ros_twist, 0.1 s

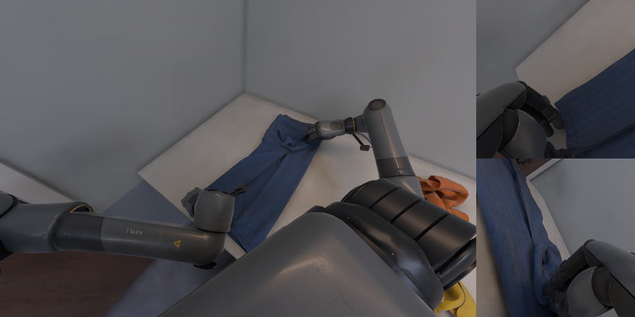R 383 -576 840, 48 10 -87, 45 83 34, 0, tips 15 48 120, 24 54 124, 6 57 125, -13 50 121. L 338 -51 836, -5 -1 -100, -95 -30 5, 26, tips 17 -25 124, 25 -68 125, 6 -68 124, -15 -69 121. Base. Head -31 52. Camera 115 -40 1349, 53 -32 -78, -52 -85 0

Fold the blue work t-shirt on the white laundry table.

right_twist: {linear: {x: 0.000, y: 0.000, z: 0.000}, angular: {x: 0.00, y: 0.00, z: 0.00}}
right_gripper: {position: 0.000}
right_thumb: {thumb_x: 0.000, thumb_y: 0.000, thumb_z: 0.000}
right_index: {index_x: 0.000, index_y: 0.000, index_z: 0.000}
right_middle: {middle_x: 0.000, middle_y: 0.000, middle_z: 0.000}
right_ring: {ring_x: 0.000, ring_y: 0.000, ring_z: 0.000}
left_twist: {linear: {x: -0.029, y: -0.014, z: -0.003}, angular: {x: -0.07, y: 0.29, z: 0.01}}
left_gripper: {position: 0.027}
left_thumb: {thumb_x: 0.000, thumb_y: 0.000, thumb_z: 0.000}
left_index: {index_x: 0.000, index_y: 0.000, index_z: 0.000}
left_middle: {middle_x: 0.000, middle_y: 0.000, middle_z: 0.000}
left_ring: {ring_x: 0.000, ring_y: 0.000, ring_z: 0.000}
cmd_vel: {linear: {x: 0.000, y: 0.000}, angular: {z: 0.00}}
head: {pan: 0.00, tilt: 0.00}
